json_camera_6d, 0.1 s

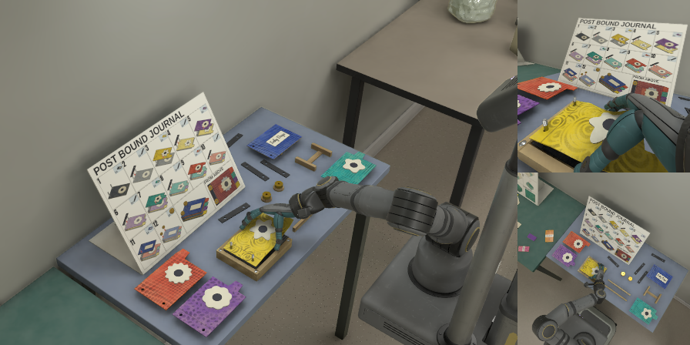R 1 162 1707, -45 88 15, -79 -47 39, 81, tips 13 -16 100, 18 90 103, 4 92 104. Base. Camera 1264, 4 -76 -64
{"arm": {"position": [0.001, 0.162, 1.707], "rotation": [-0.414, -0.060, -0.908, -0.789, -0.475, 0.391], "gripper": 0.081, "thumb": [0.013, -0.016, 0.100], "index": [0.018, 0.090, 0.103], "middle": [0.004, 0.092, 0.104]}, "base": [0.000, 0.000, 0.000]}

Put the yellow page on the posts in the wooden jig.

{"arm": {"position": [0.001, 0.162, 1.708], "rotation": [-0.414, -0.060, -0.908, -0.789, -0.475, 0.391], "gripper": 0.081, "thumb": [0.012, -0.018, 0.099], "index": [0.018, 0.093, 0.102], "middle": [0.004, 0.094, 0.103]}, "base": [0.000, 0.000, 0.000]}
